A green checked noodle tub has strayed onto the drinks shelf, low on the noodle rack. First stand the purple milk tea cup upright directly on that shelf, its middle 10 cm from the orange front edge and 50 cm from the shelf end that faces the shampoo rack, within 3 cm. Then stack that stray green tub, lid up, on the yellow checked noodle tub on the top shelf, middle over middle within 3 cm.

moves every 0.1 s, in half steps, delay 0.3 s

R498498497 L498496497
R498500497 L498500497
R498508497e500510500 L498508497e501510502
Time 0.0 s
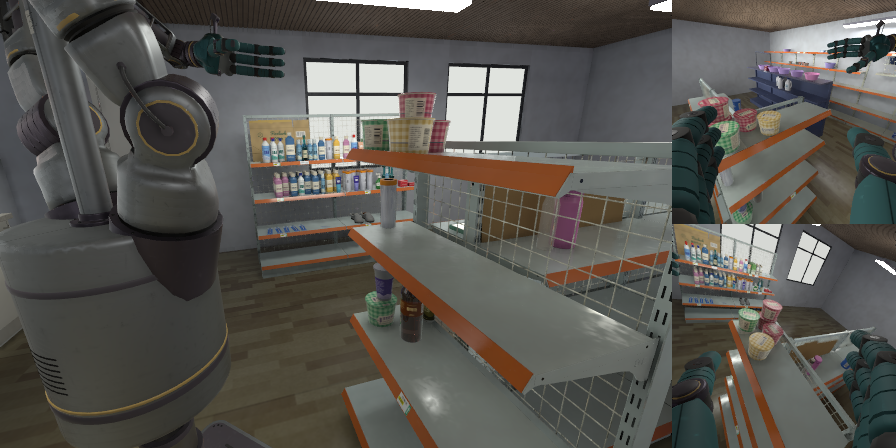C516 R538411399535530588591466475201t500381732i537616735m500616735r463616735e398385340 L438435527591513461461499408202t500620732i537383734m500383734r463383734e317381466

R499518498e500522500 L499520498e501524502
R499530498e500536500 L499530498e501536502
R499538498e499542498 L499538498e501542502
R496548498e499546498 L498548497e500546504
R498554497e499548498 L498554497e502546506
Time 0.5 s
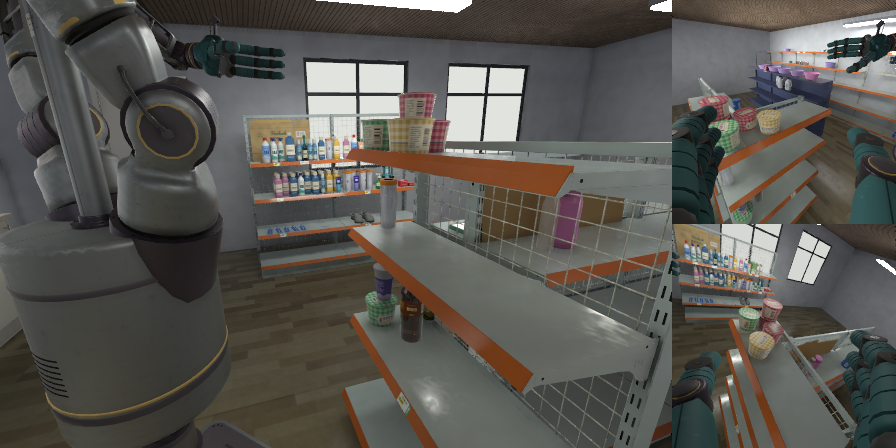C516 R538414399535531588591466475201t500381732i537616735m500616735r463616735e398389340 L438439526591513461461499408202t500620732i537383734m500383734r463383734e318385467

R498550497e499546498 L496550498e502546503
R498542497e500544500 L499542498e501544502
R498540497e498544501 L499540498e500544500
R498542497e500544500 L497542499e500544500
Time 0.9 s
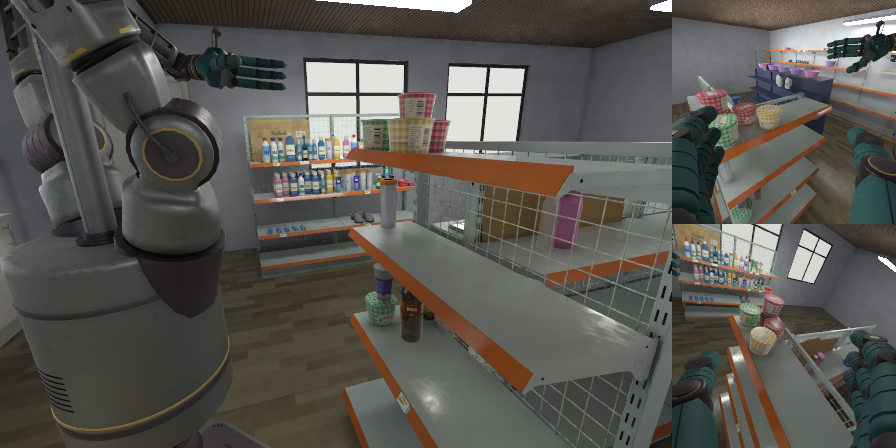C516 R538425399535530588591466475201t500381732i537616735m500616735r463616735e398399339 L438449526591513461461499408202t500620732i537383734m500383734r463383734e318394467

R498542497e500544500 L498540497e500544500
R498538497e501544502 L498536497e499544498
R498540497e499544503 L498538497e499546498
R497544499e500546500 L498542497e500546500
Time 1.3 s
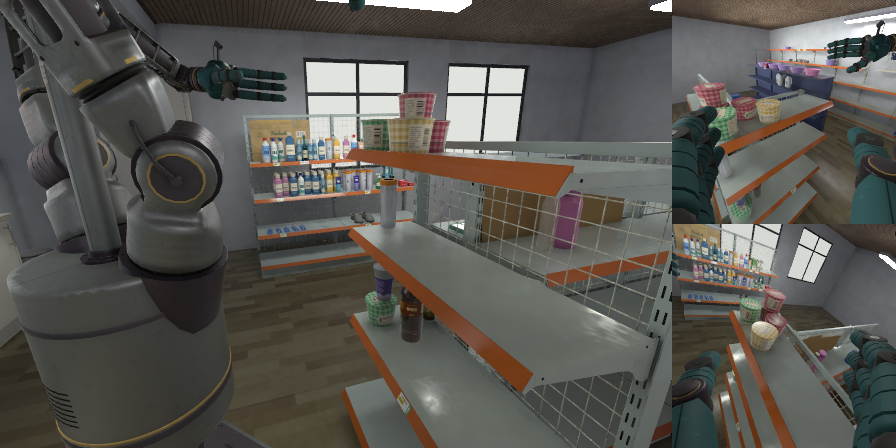C516 R538435399535530588591466475201t500381732i537616735m500616735r463616735e398407339 L438459526591513461461499408202t500620732i537383734m500383734r463383734e318403467

R499544498e499546498 L499546498e501546502
R499540498e500546500 L499542498e501546502
R498542497e500546500 L499544498e501546502
R498544497e500546500 L498542497e500546500
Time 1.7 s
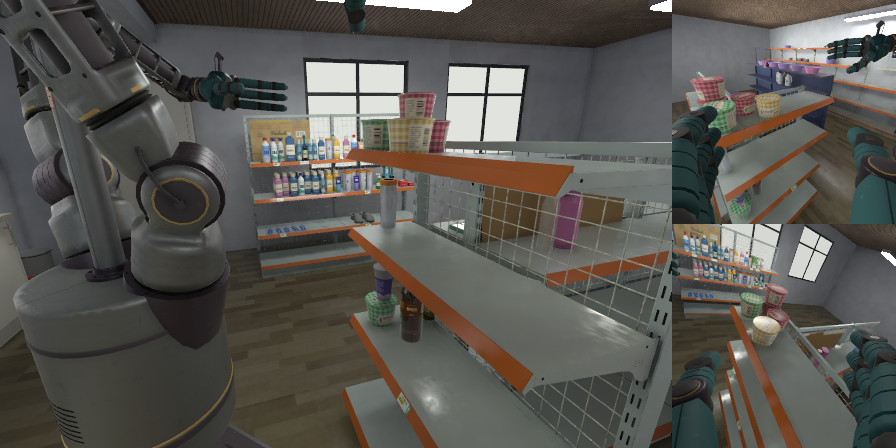C516 R538444399535530588591466475201t500381732i537616735m500616735r463616735e398416339 L438468526591513461461499408202t500620732i537383734m500383734r463383734e318412467

R498542497e500546500 L496542498e500546500
R498544497e500546500 L496542498e500546500
R496542498e500544500 L499542498e500546500
R499542498e500544500 L499542498e501546502
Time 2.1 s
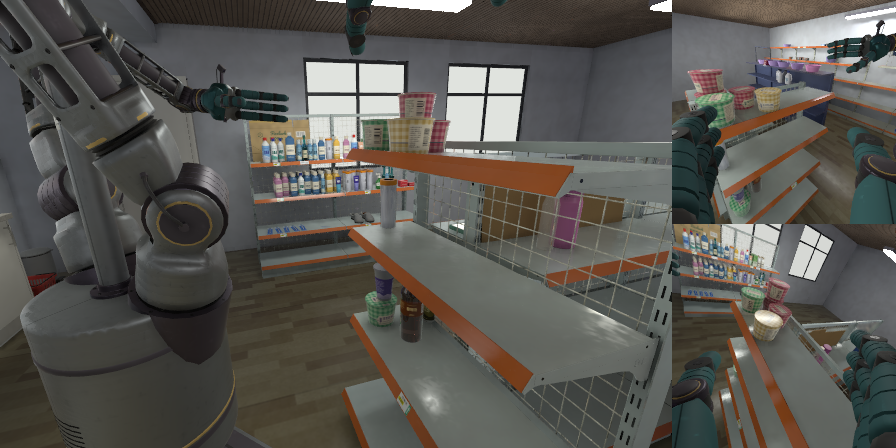C516 R538453399535530588591466475201t500381732i537616735m500616735r463616735e398426339 L438477526591513461461499408202t500620732i537383734m500383734r463383734e318421467

R499540498e500544500 L499540498e500546500
R499536498e501544502 L498536497e499544498
R498528497e499542503 L498528497e498542497
R498516497e499528503 L498514497e498528497
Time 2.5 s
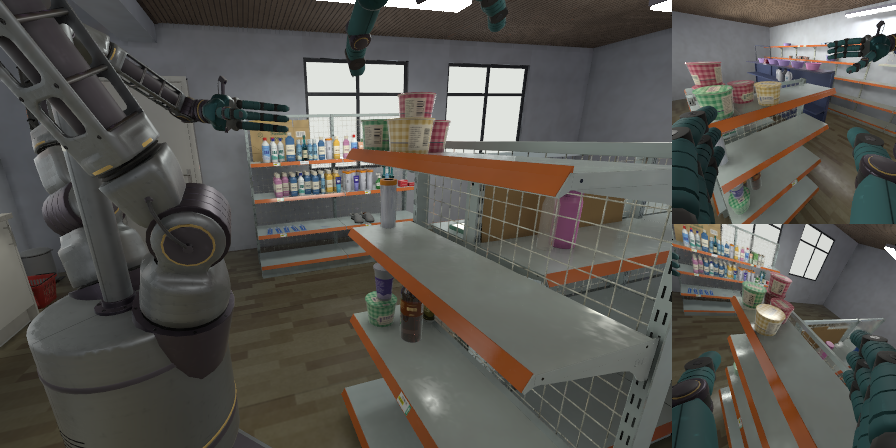C516 R538462399535530588591466475201t500381732i537616735m500616735r463616735e398435339 L438486526591513461461499408202t500620732i537383734m500383734r463383734e318430467

hold
hold
hold
hold
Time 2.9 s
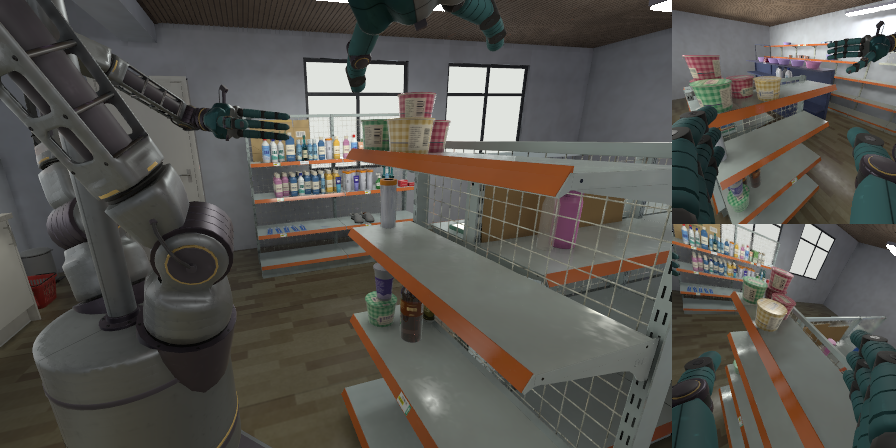C516 R538466399536530588591466475201t500381732i537616735m500616735r463616735e398441340 L438490526591512461461499408202t500620732i537383734m500383734r463383734e317436466

hold
L503512501502498503500t500499500i500501500m500501500r500501500
L508526505504496509500t500493500i500507500m500507500r500507500
L514542507506494513500t500488500i500512500m500512500r500512500
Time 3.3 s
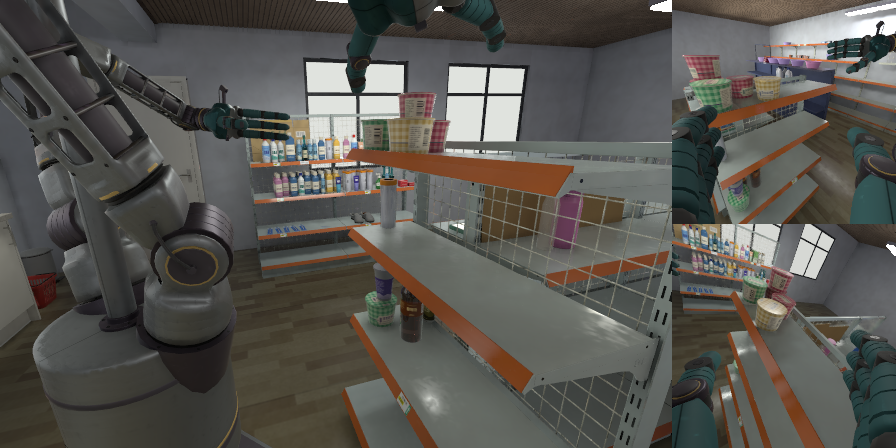C516 R538466399535530588591466475201t500381732i537616735m500616735r463616735e398440340 L438490526591513461461499408202t500620732i537383734m500383734r463383734e317436466

L518552510506494517500t500489500i500511500m500511500r500511500
L524566511509492521500t500491500i500511500m500511500r500511500
L529578515509488525500t500493500i500504500m500504500r500504500
L533592517510486527500t500494500i500504500m500504500r500504500
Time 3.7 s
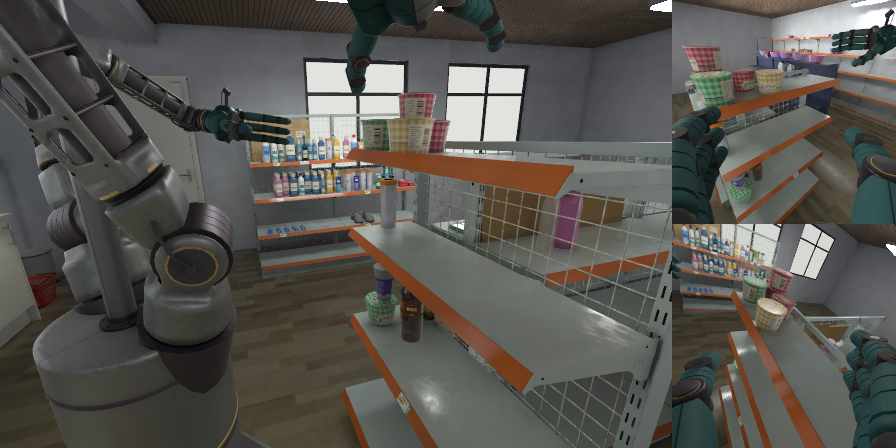C516 R538466399535531588591466475201t500381732i537616735m500616735r463616735e398440340 L441499528591521464464498407185t500608732i537395735m500395735r463395735e318436467

L534600519510484530500t500503500i500501500m500501500r500501500
L536604519510484530500t500494502i500507501m500507501r500507501
L537604521509484528500t500499500i500502500m500502500r500502500
L537604521508484523500t500494500i500502500m500502500r500502500
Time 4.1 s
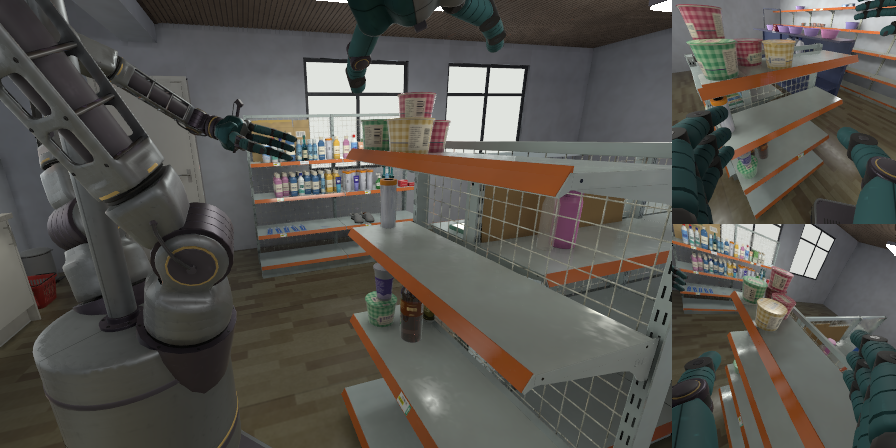C516 R538466399536531588591466475201t500381732i537616735m500616735r463616735e398441340 L447515532589535471469498405172t500602733i537401735m500401735r463401735e321436470

L537606521507484522500t500485501i500506501m500506501r500506501
L539604520506482517500t500501499i500499500m500499500r500499500
L539604520505482516500t500496500i500502500m500502500r500502500
L538606518504484514500t500507498i500496499m500496499r500496499
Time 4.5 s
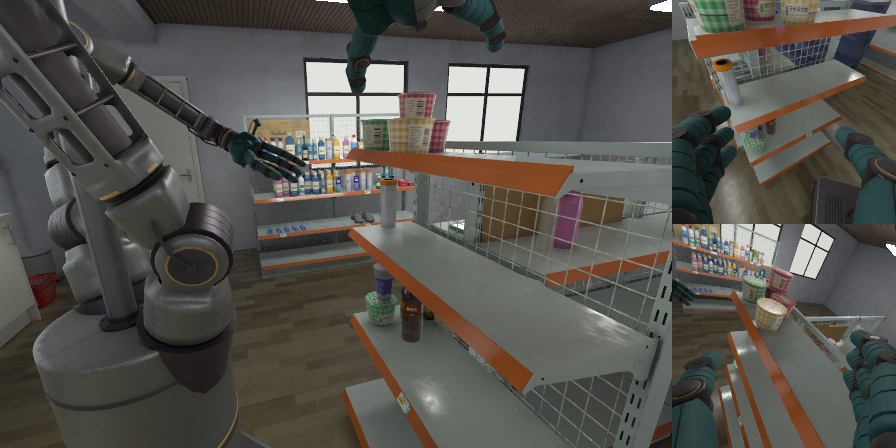C516 R538466399536531588591466475201t500381732i537616735m500616735r463616735e398441340 L455537537584551480478497402165t500598733i537405735m500405735r463405735e326438477

L539606520504484509500
L540608522503484508500
L539608520502484503500
R496496498 L542606521501484502500e546542571
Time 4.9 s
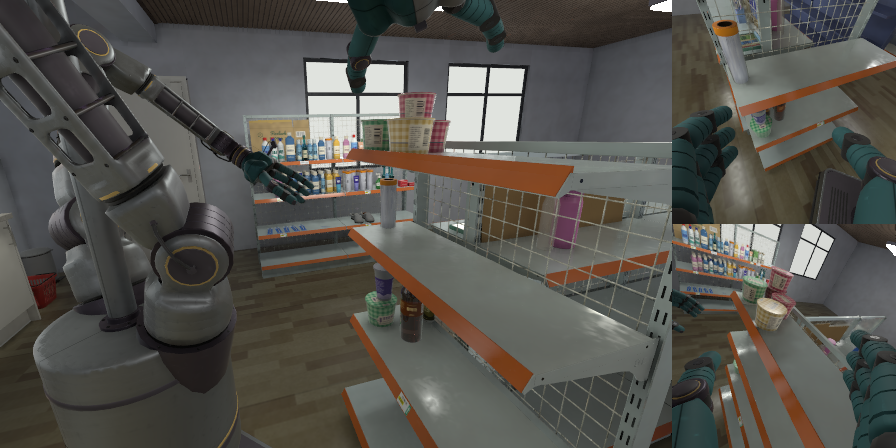C516 R538466399536531588591466475201t500381732i537616735m500616735r463616735e398441340 L463559541580559488488496401163t500597733i537405735m500405735r463405735e334442488

L542606521502484499500e540552577
L545604518502484496500e534566585
L545604518503484493500e525578594
L547602517502486489500e529590596
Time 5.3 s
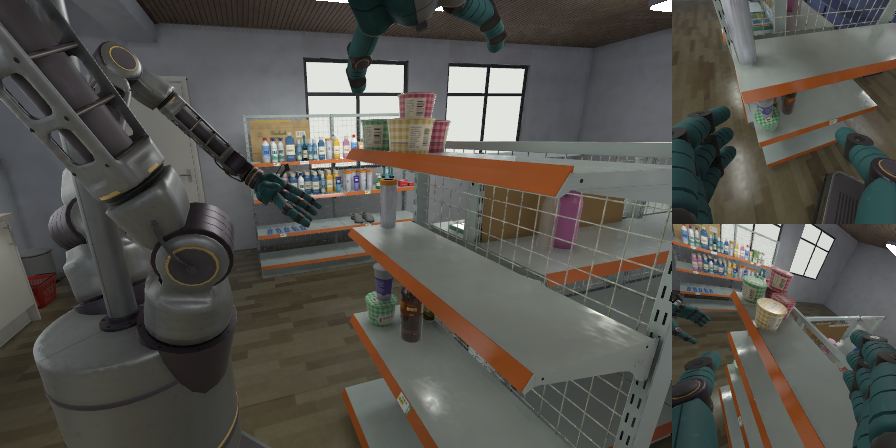C516 R538466399536530588591466475201t500381732i537616735m500616735r463616735e398441340 L473584547579561495497496400168t500600732i537404735m500404735r463404735e344451503

L548602519502486484500e540598591
L551602520502486482500e556604583
L554602520504486481500e571608576
L555600519505486478500
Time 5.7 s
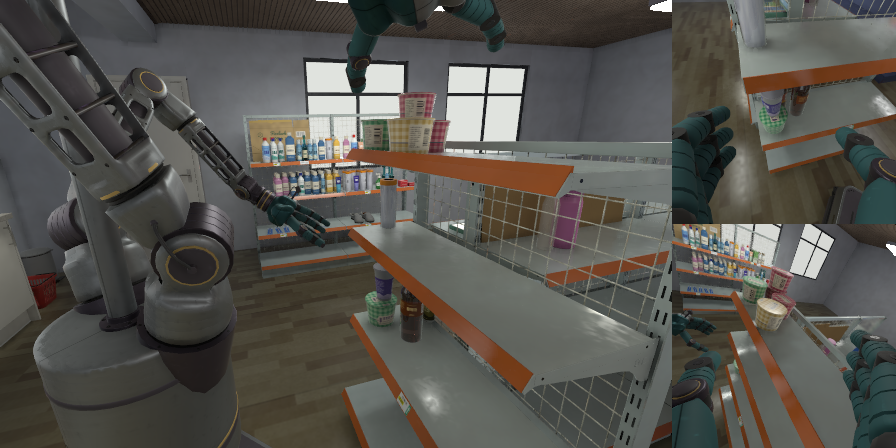C516 R538466399535531588591466475201t500381732i537616735m500616735r463616735e398441340 L484606550583556502505496400168t500600732i537403735m500403735r463403735e351468521

L557596518505486478500
L557592515505488475500
L558586512505490475500
L553582511505490475500e549648542
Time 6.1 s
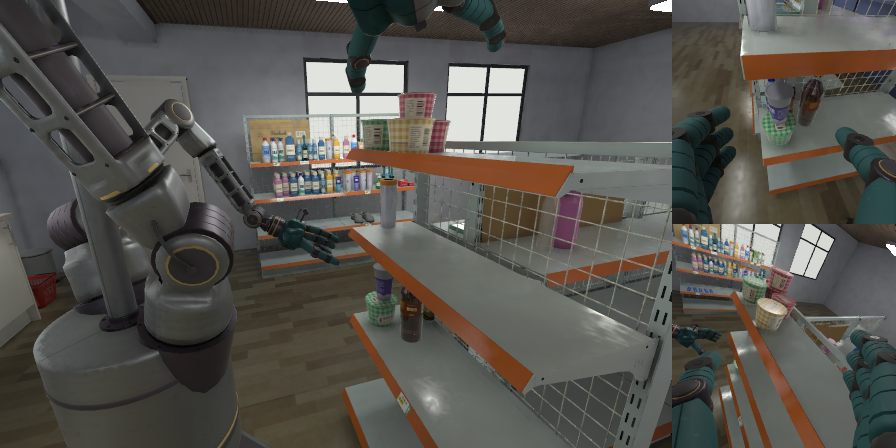C516 R538466399536531588591466475201t500381732i537616735m500616735r463616735e397440340 L494624554589545508510497401168t500600732i537403735m500403735r463403735e364491536

L551574510507490474500e541648533
L544564509506490477500
L540556510506492480500
L534546509505492482500
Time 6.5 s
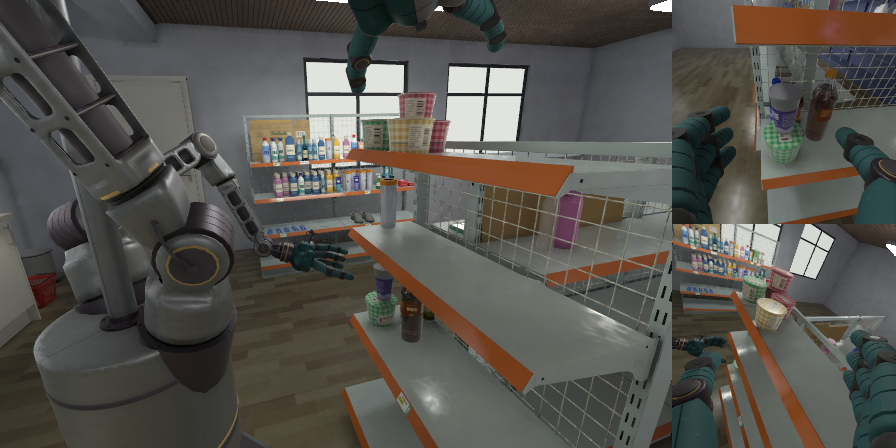C516 R538466399536531588591466475201t500381732i537616735m500616735r463616735e397441340 L506641556595530513514498401168t500600732i537403735m500403735r463403735e374519544

L528538506505492485500
L519528504502494489500
L514518503502496492500
L507508503501496494500
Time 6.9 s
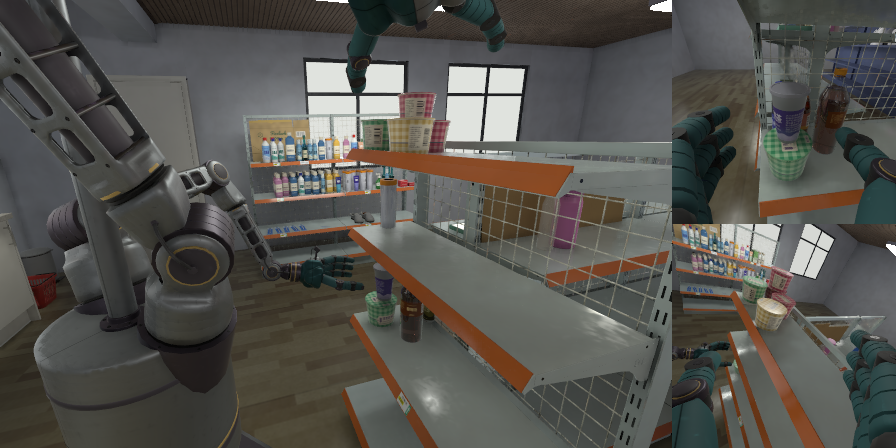C516 R538466399535531588591466475201t500381732i537616735m500616735r463616735e397441340 L515653558597515517518500402168t500600732i537403735m500403735r463403735e380541546

hold
hold
hold
hold
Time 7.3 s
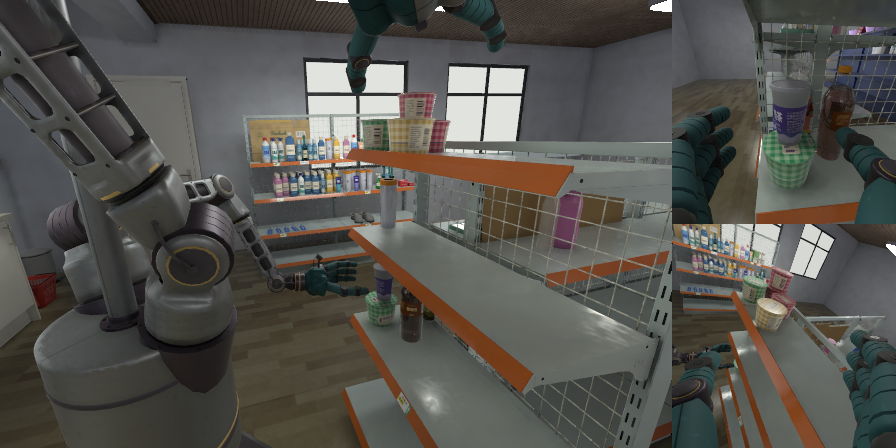C516 R538466399535531588591466475201t500381732i537616735m500616735r463616735e398441340 L517656559598510519520500402168t500600732i537403735m500403735r463403735e381548546

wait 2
L497494499
hold
L498494501
hold
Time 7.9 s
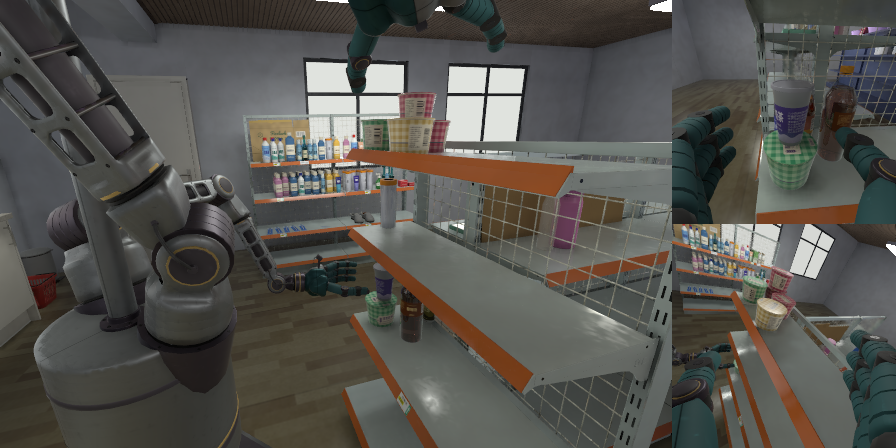C516 R538466399535531588591466475201t500381732i537616735m500616735r463616735e398441339 L517656559597511520520500402168t500600732i537403735m500403735r463403735e381548546

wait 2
L517498501t500492500i500503500m500503500r500503500
L537502502t500487500i500509500m500509500r500509500
L563504505t500487500i500511500m500511500r500511500
L571508506i500511500m500511500r500511500
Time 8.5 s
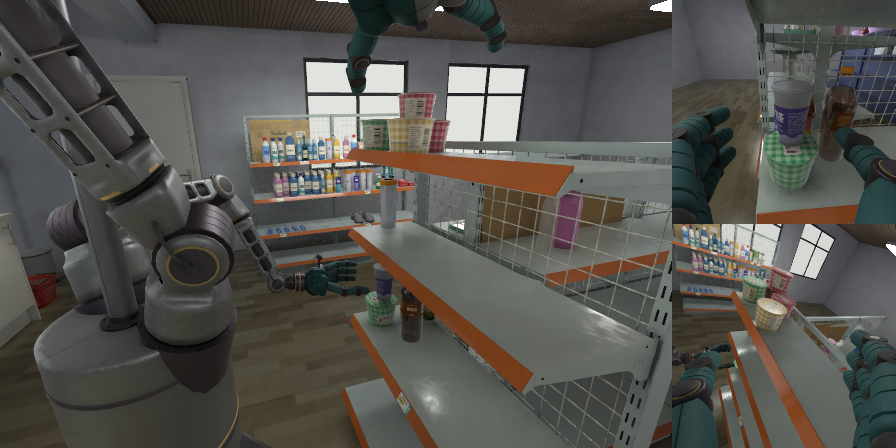C516 R538466399535531588591466475201t500381732i537616735m500616735r463616735e398441340 L518656559597511520520500402168t500600732i537404735m500404735r463404735e382548546

L578506507i500511500m500511500r500511500
L574506504t500497500i500512500m500512500r500512500
L565504505t500495500i500512500m500512500r500512500
L553504504t500492500i500512500m500512500r500512500
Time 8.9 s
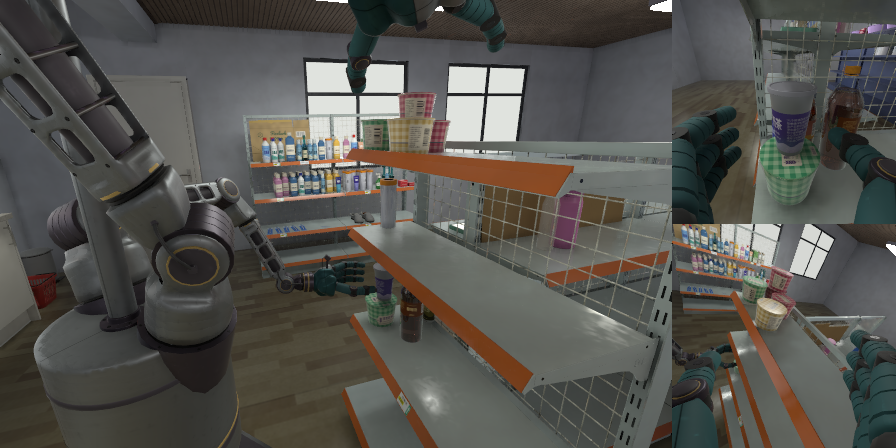C516 R538466399535531588591466475201t500381732i537616735m500616735r463616735e397441340 L533658560598510519519500402140t500586732i537418735m500418735r463418735e391553542

L538502504t500491500i500512500m500512500r500512500
L527500501t500490500i500512500m500512500r500512500
L513496501t500490500i500512500m500512500r500512500
Lt500490500i500512500m500512500r500512500
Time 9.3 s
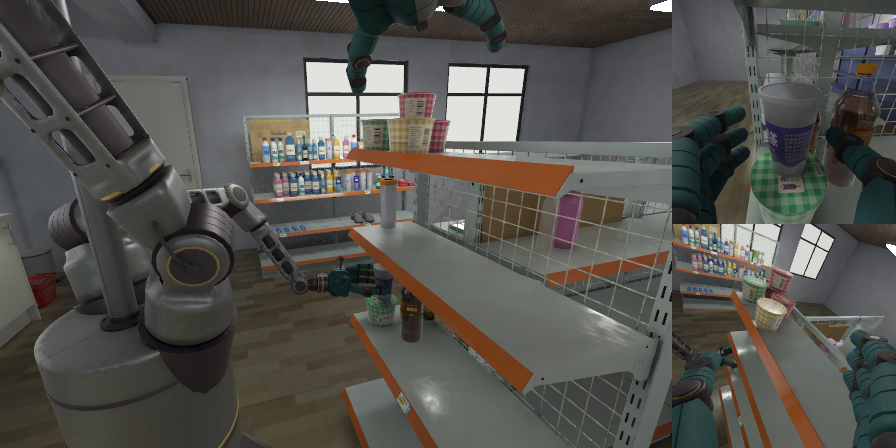C516 R538466399535531588591466475201t500381732i537616735m500616735r463616735e397441340 L544659562598510519519500402118t500579732i537433735m500433735r463433735e398558539

Lt500489500i500512500m500512500r500512500
Lt500488500i500512500m500512500r500512500
Lt500488500i500512500m500512500r500512500
Lt500488500i500512500m500512500r500512500
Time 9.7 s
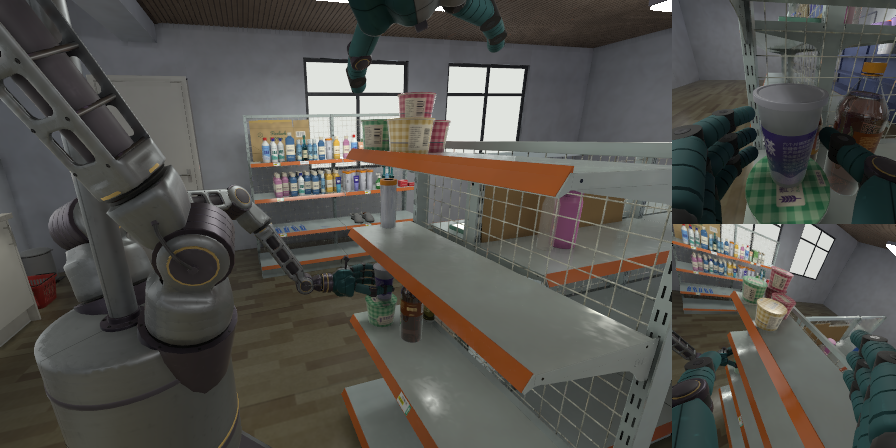C516 R538466398535531588591466475201t500381732i537616735m500616735r463616735e397441340 L546659562598510520520500402091t500568732i537448735m500448735r463448735e399558538

L499496498t500501500i500500499m500512500r500512500
Lt500501500i500499499m500500499r500507500
Lt500494499i500503499m500501499r500500499
Lt500488499i500506500m500502499r500499499
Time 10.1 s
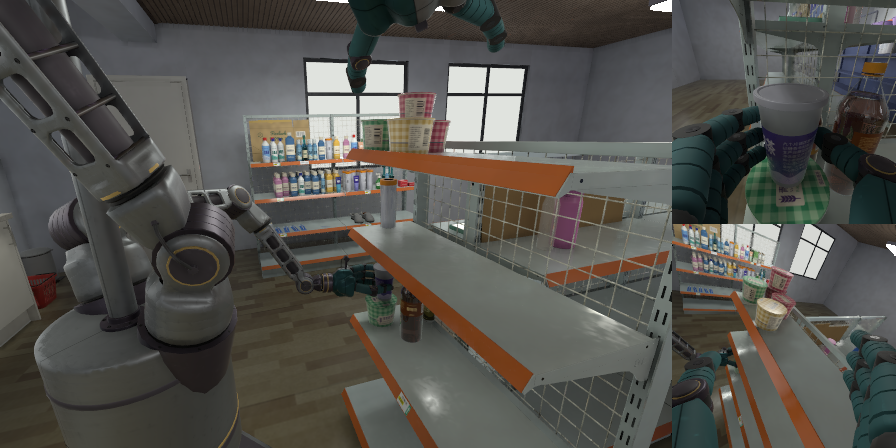C516 R538466399535531588591466475201t500381732i537616735m500616735r463616735e397441340 L546659562597511520520500402073t500561732i537457735m500459736r463461735e399558538

L497496499t500485498i500507499m500505499r500501499
L496492500r500504499
L493486500t500489498
L492478498i500507498
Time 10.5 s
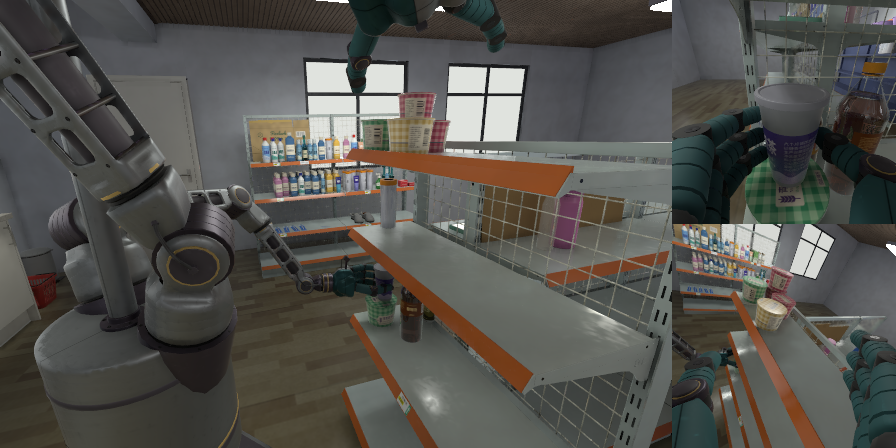C516 R538466399535531588591466475201t500381732i537616735m500616735r463616735e397441339 L547659562597511520520500402072t500559732i537457735m500459735r463461735e400558538

L491474497
L492476498
hold
hold
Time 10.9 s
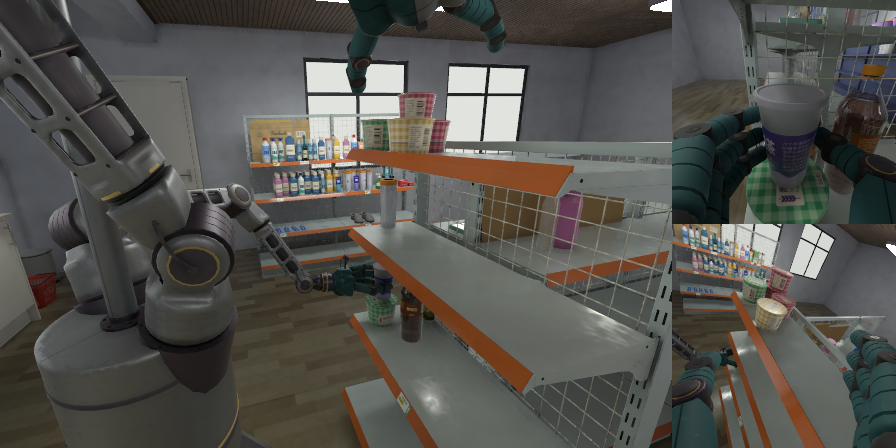C516 R538466399535530588591466475201t500381732i537616735m500616735r463616735e397441339 L545657562597511520520500402072t500559732i537457735m500459735r463461735e398555539

hold
L494492487500502500500
L488488474500504500500
L482484457
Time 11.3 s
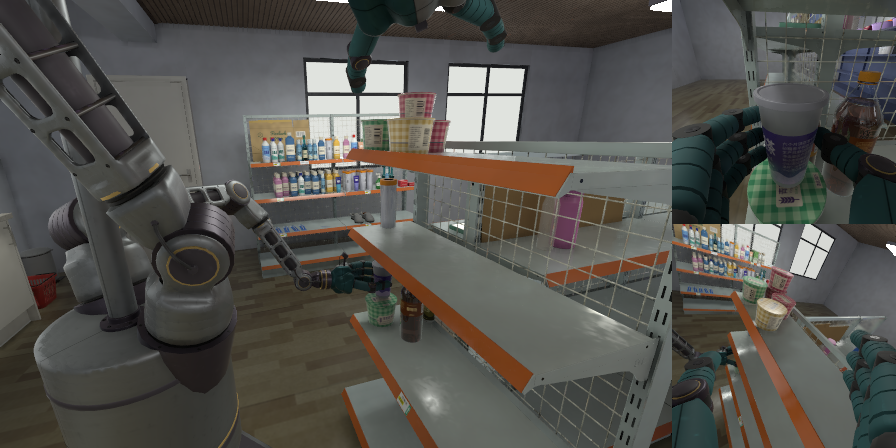C516 R538466399535531588591466475201t500381732i537616735m500616735r463616735e397441339 L545656561597511520520500402072t500559732i537457735m500459735r463461735e398554539

L480484446501506497500
L476482430501508497500
L474484419499510498500
L474486405499512498500
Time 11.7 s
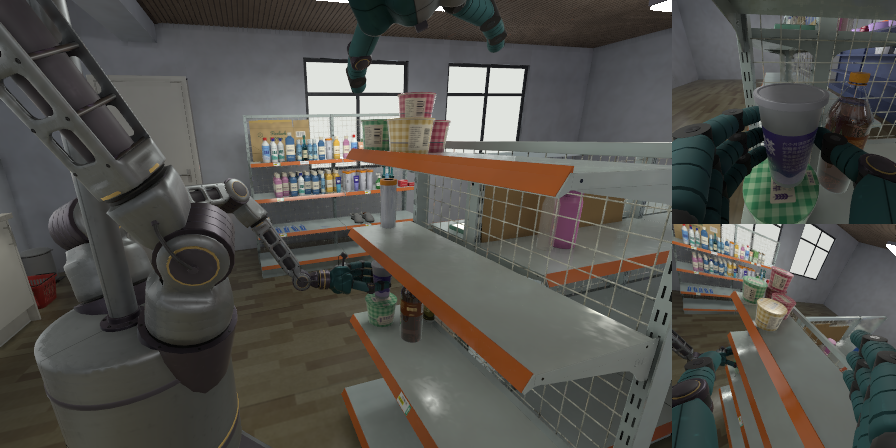C516 R538466399535530588591466475201t500381732i537616735m500616735r463616735e397441339 L543654556598511518518500402072t500559732i537457735m500459735r463461735e397550540

L478492395499512498500
L485500388501514497500
L493508386501514497500
L504518388499514498500
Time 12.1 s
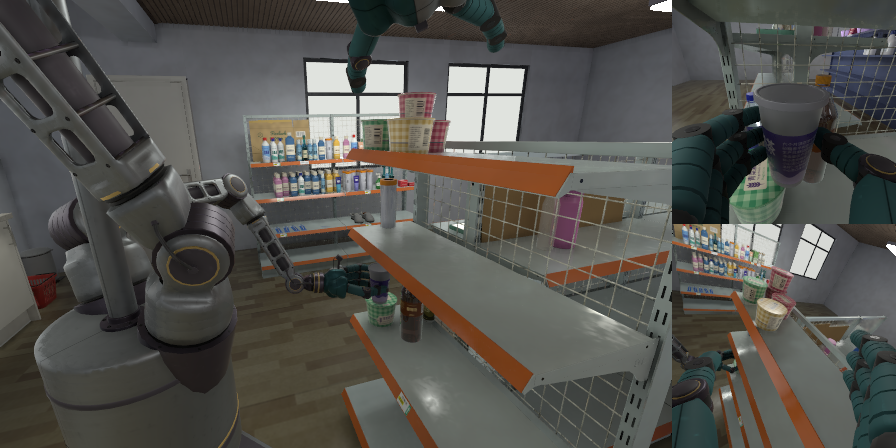C516 R538466399535530588591466475201t500381732i537616735m500616735r463616735e397441339 L537652536599511512512500401072t500559732i537457735m500459735r463461735e396547540

L514524389499514498500
L524528394500514500500
L531532397500512500500e545546473
L537536402500510500500e547550470
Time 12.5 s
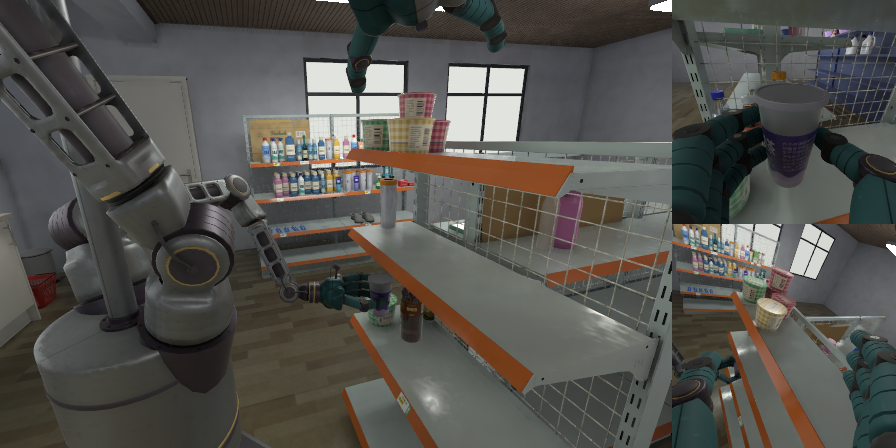C516 R538466399535531588591466475201t500381732i537616735m500616735r463616735e397441340 L538655514599511504504500400072t500559732i537457735m500459735r463461735e401550538

L541540402500510500500e548556464
L545540407500510500500e552550459
L548540412500510500500
L548542416499510503500
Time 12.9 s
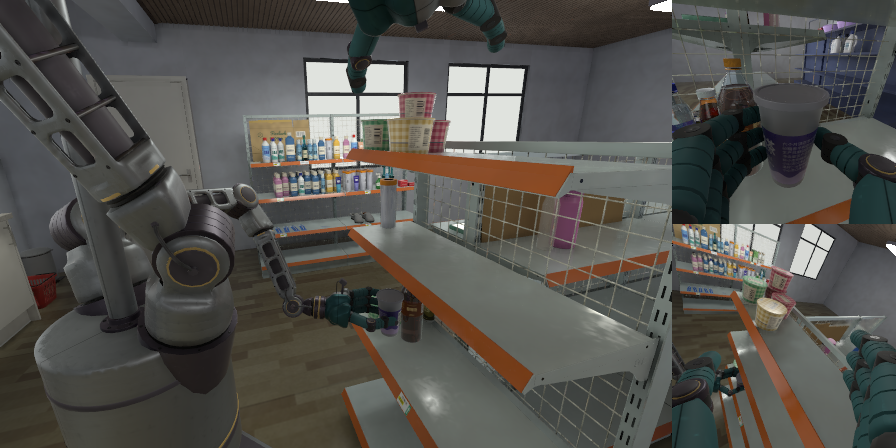C516 R538466399536531588591466475201t500381732i537616735m500616735r463616735e397441340 L545662496599510497497500400072t500559732i537457735m500459735r463461735e411561532

L547536422499508503500
L542534432499506503500
L536534438501506502500
L533530448501504502500
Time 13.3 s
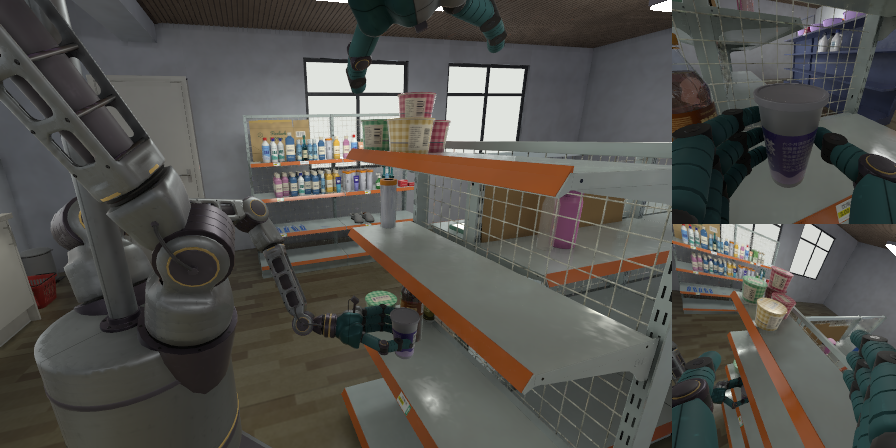C516 R538466399536531588591466475201t500381732i537616735m500616735r463616735e397441340 L556672476599510490490500401072t500559732i537457735m500459735r463461735e421571522

L528528455499504503500
L520528468
L511528481501502502500
L505524490
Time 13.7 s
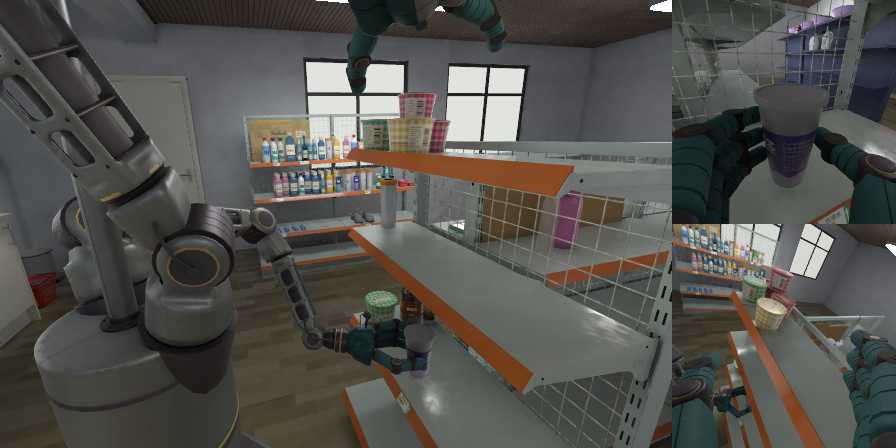C516 R538466399536531588591466475201t500381732i537616735m500616735r463616735e397441340 L563678466599510486486500401072t500559732i537457735m500459735r463461735e428578514

L502518496
L499508498
hold
hold
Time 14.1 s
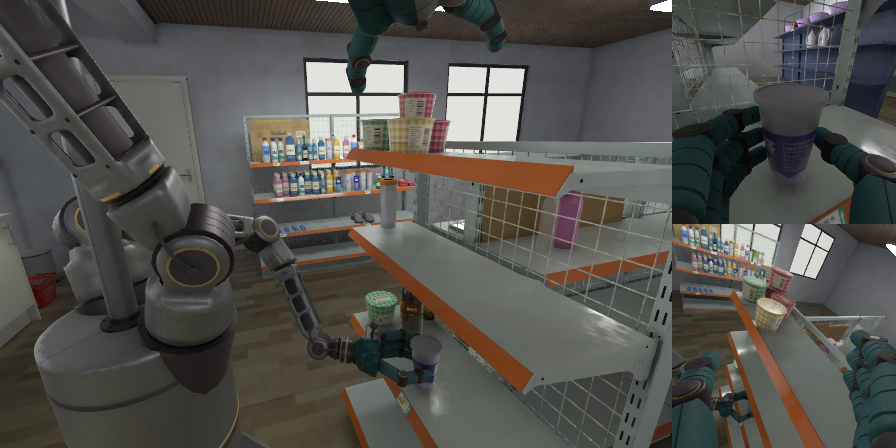C516 R538466399536531588591466475201t500381732i537616735m500616735r463616735e397441340 L566684462598510485485500401072t500559732i537457735m500459735r463461735e430584510

hold
hold
L499498498
L499502498
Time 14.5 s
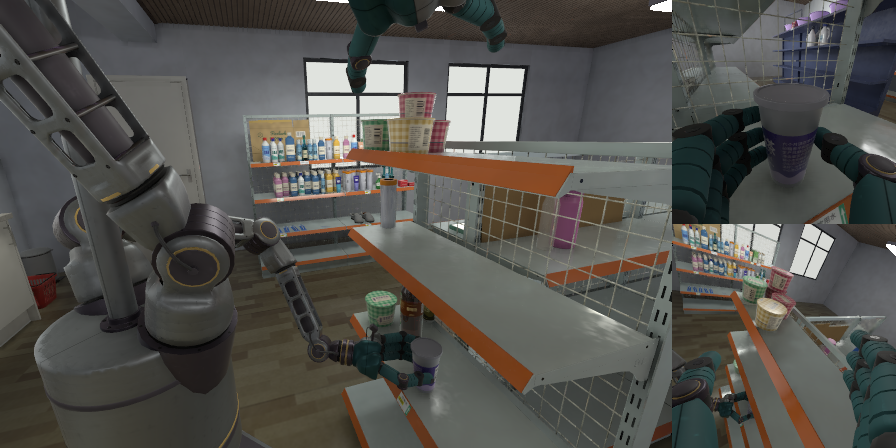C516 R538466399535531588591466475201t500381732i537616735m500616735r463616735e397441340 L566686462598510485485501401072t500559732i537457735m500459735r463461735e430584510

L497506499
L498506501
L498506501
L498506501
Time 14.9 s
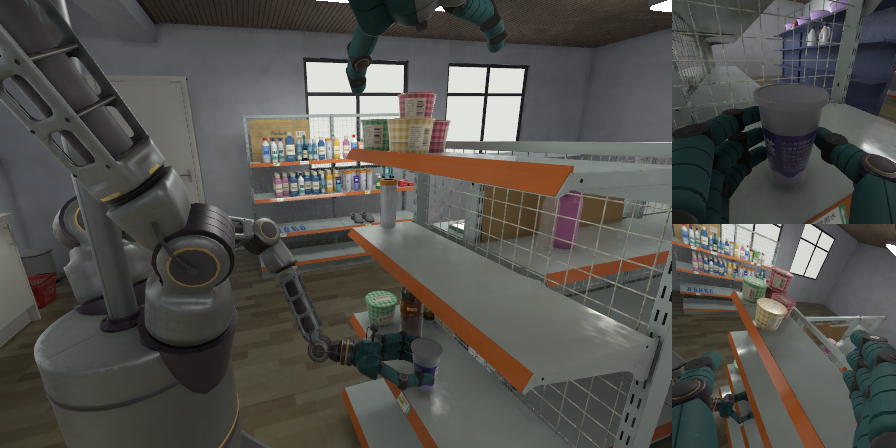C516 R538466399535531588591466475201t500381732i537616735m500616735r463616735e397441340 L566687462598511485485500401072t500559732i537457735m500459735r463461735e430584510

L497496499
hold
hold
hold
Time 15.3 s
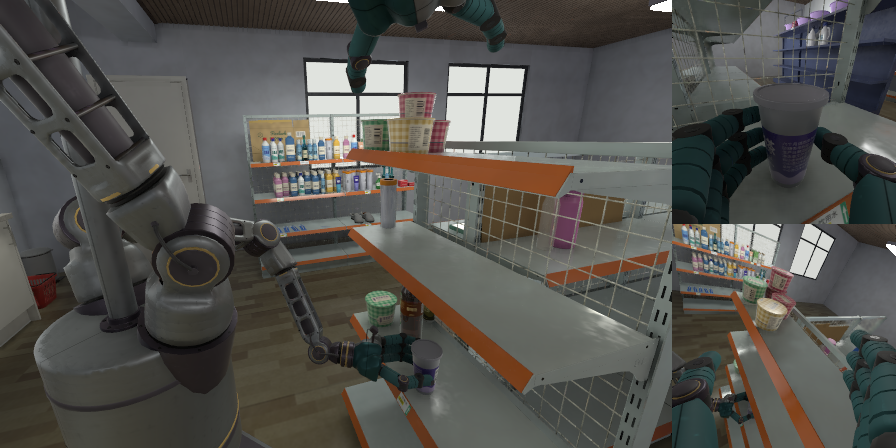C516 R538466398535531588591466475201t500381732i537616735m500616735r463616735e397441340 L566687462598510485485500401072t500559732i537457735m500459735r463461735e430586509

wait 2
Lt500491500
L497500499t500496500i500503500m500502500r500502500
Lt500500499i500499500m500499500r500499500
Lt500501500
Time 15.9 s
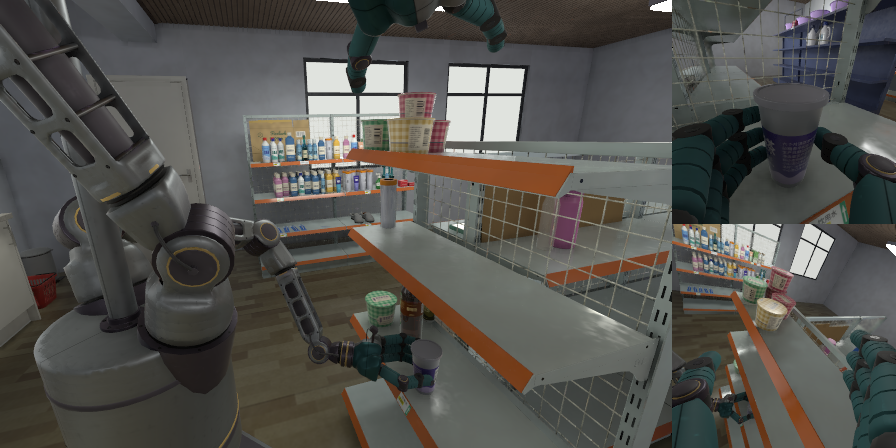C516 R538466399535531588591466475201t500381732i537616735m500616735r463616735e397441340 L566687462598510485485500401072t500559732i537457735m500459735r463461735e430585509

Lt500501500i500498500m500498500r500498500
Lt500502500i500498500m500498500r500497500
L487494501t500504500i500496500m500496500r500496500
L474492505t500509500i500486500m500486500r500486500
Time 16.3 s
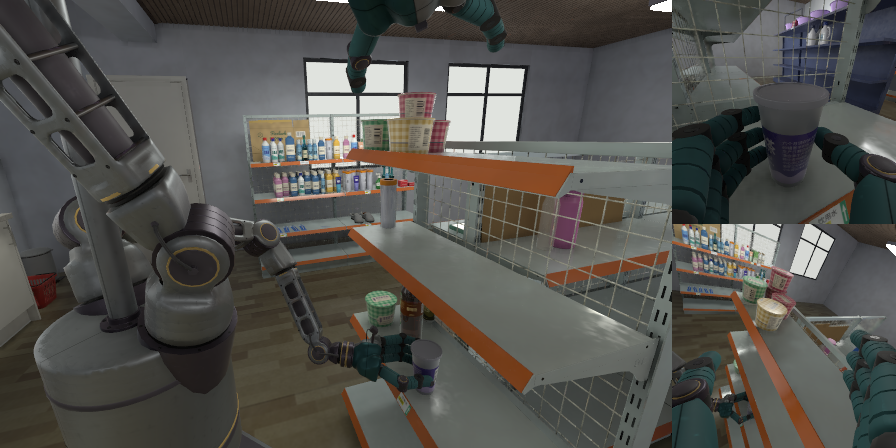C516 R538466399535531588591466475201t500381732i537616735m500616735r463616735e397441340 L566688462598511485485500401076t500561732i537454735m500457735r463459735e430586509

L458490508t500514500i500482499m500479499r500477499
L446488509t500517500i500480499m500478499r500475499
L428488511t500518500i500481500m500480500r500478500
L418484517498500501500t500518500i500482500m500482500r500481500
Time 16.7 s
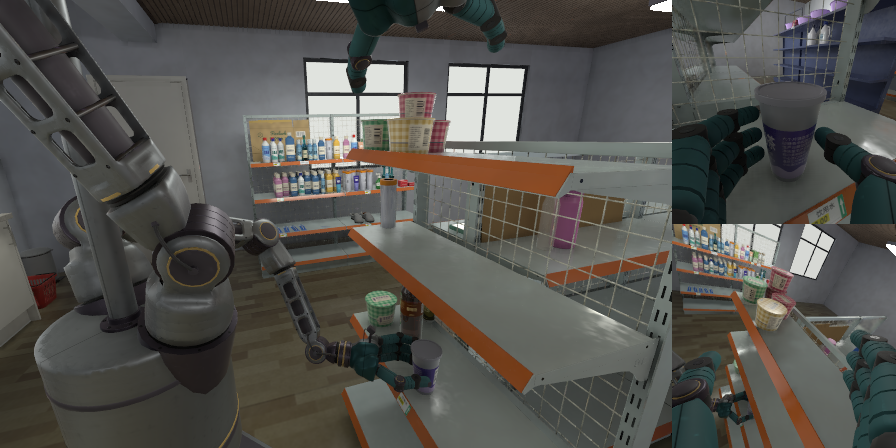C516 R538466399535530588591466475201t500381732i537616735m500616735r463616735e397441340 L560687463598511486486501401104t500572732i537439734m500440735r463441735e428584512

L414478537500498507500t500518500i500482500m500482500r500482500
L418470558501496513500t500516500i500483500m500482500r500483500
L428464580503492519500t500516500i500482500m500482500r500483500
L438464592501490523500t500519500i500483500m500483500r500483500
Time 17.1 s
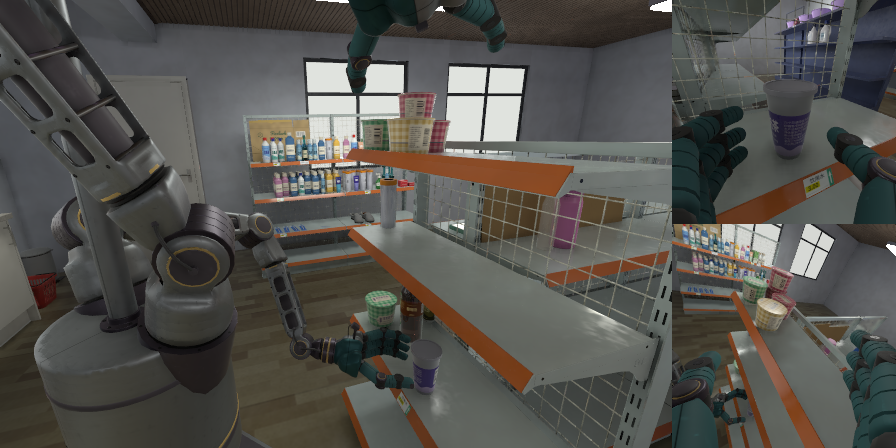C516 R538466399535530589591466475201t500381732i537616735m500616735r463616735e397441340 L544684468598515488488500401150t500594732i537416735m500416735r463415735e420578521

L446462597502490525500t500515501i500483500m500485500r500483500
L448464600502490525500t500508501i500485500m500484499r500484500
L452466603501490523500t500504500i500490500m500489499r500489499
L454470606500490522500t500506499i500495500
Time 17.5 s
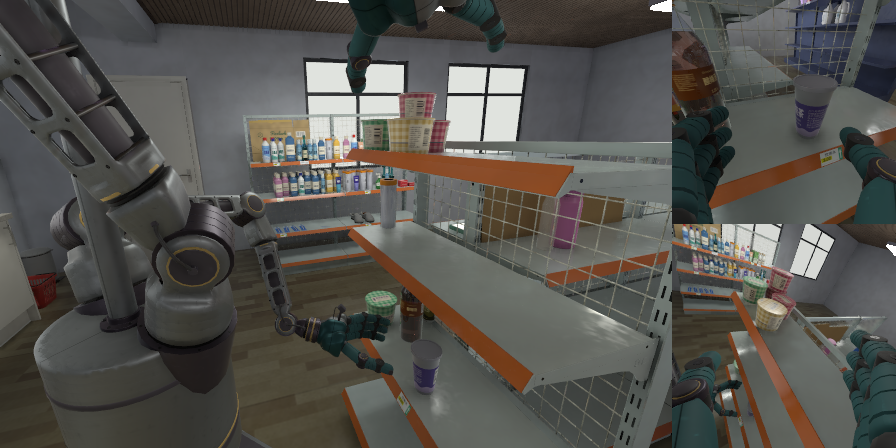C516 R538466399535530589591466475201t500381732i537616735m500616735r463616735e397441339 L532679484595530495495500400189t500613733i537395735m500396735r463395735e413557531

L459472610501490521500t500504499i500498500e460410516
L465476611500490519500r500499500
L470482615499490517500
L477484615501492516500t500499500
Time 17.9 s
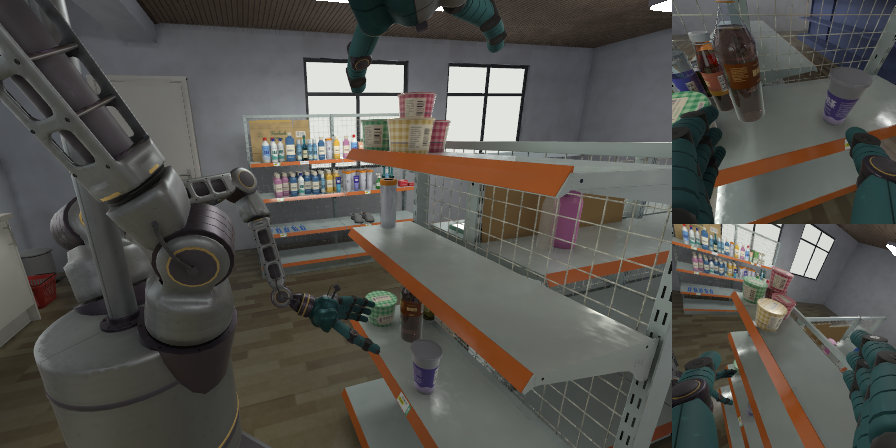C516 R538466399535530588591466475201t500381732i537616735m500616735r463616735e397441339 L522674508589545503503500400202t500619732i537384735m500384734r463385734e405537535

L484490615501494513500e470466510
L491494608500494512500e470484512
L496498600501496509500e473498513
L501500590501496509500e478504510
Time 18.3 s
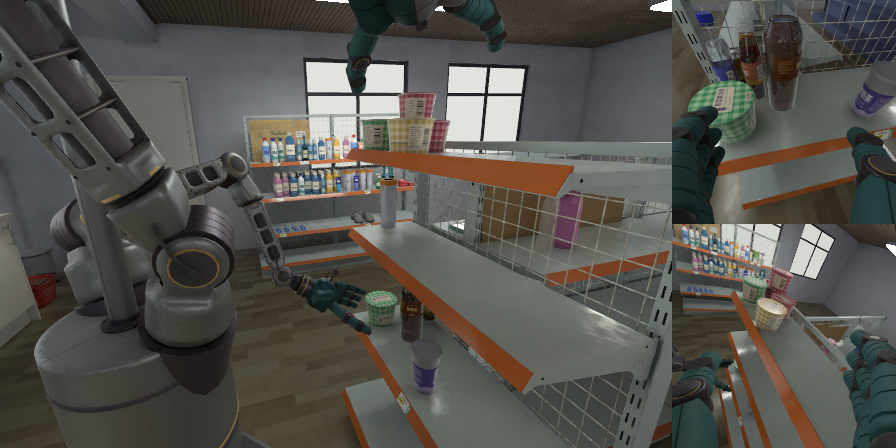C516 R538466399535530588591466475201t500381732i537616735m500616735r463616735e398441340 L518673531584554506508499400202t500618732i537384735m500385734r463384734e398526537

L502500577502496506500e482510509
L503500567502496506500e484510508
L501500554e488516508
L502500547
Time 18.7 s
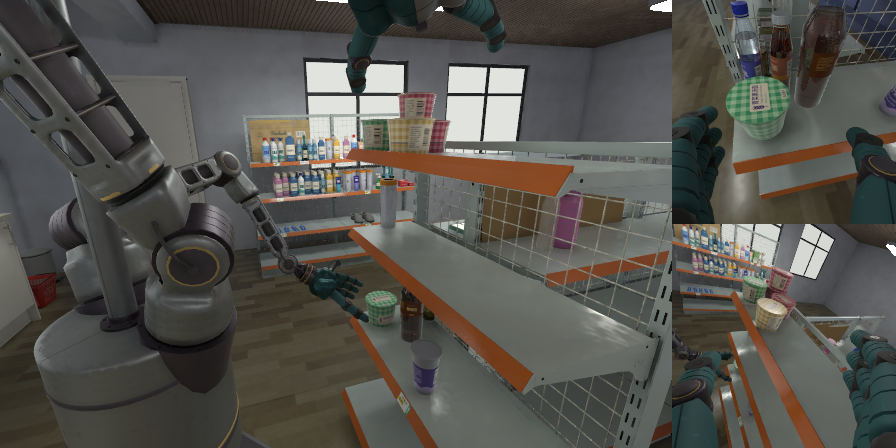C516 R538466399535530588591466475201t500381732i537616735m500616735r463616735e397441339 L518674549581559507510499400202t500618732i537384735m500385734r463384734e391526541

L500500533501498502500
L500498526
L500496512
L499496506
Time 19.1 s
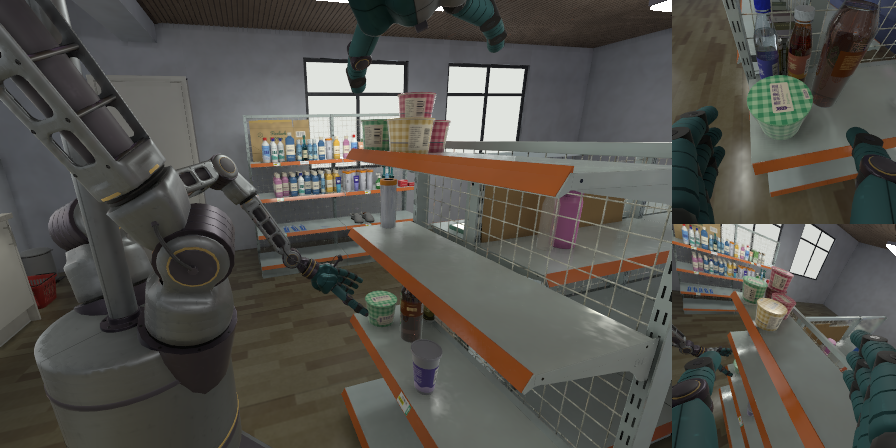C516 R538466399535530588591466475201t500381732i537616735m500616735r463616735e398441339 L518674557579560508510500401202t500618732i537384735m500385734r463384734e387529542

hold
hold
hold
hold
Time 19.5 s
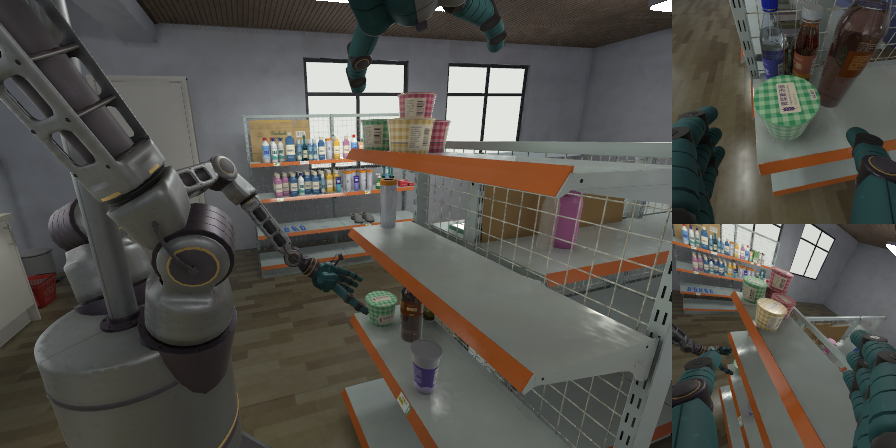C516 R538466399535531588591466475201t500381732i537616735m500616735r463616735e398441339 L519675559579561508511500401202t500618732i537384735m500385734r463384734e387530543

L514508500t500498500i500503500m500504500r500503500
L532522501t500492500i500508500m500509500r500509500
L552538502t500489500i500512500m500513500r500512500
L558544505t500490500i500511500m500512500r500512500e540572491
